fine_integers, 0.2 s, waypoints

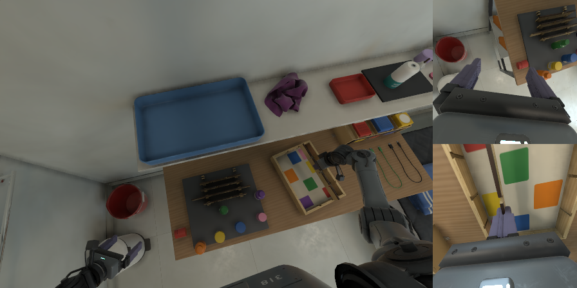R 281 -600 99, 0 0 -100, -11 99 0, 4. L 212 335 281, 38 -32 -87, -48 -87 12, 94. Base. Head -17 69. Camera 213 -16 1036, 35 -11 -93, -29 -96 0
28055,-60046,9866,-1663,31341,-9,376,21247,33491,28082,27494,-6596,6765,9400,0,0,0,-2970,12000

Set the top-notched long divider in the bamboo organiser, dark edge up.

28371,-60038,9766,-1699,31341,-14,0,21272,33478,28088,27493,-6598,6769,9400,27,9,3,-2954,12000
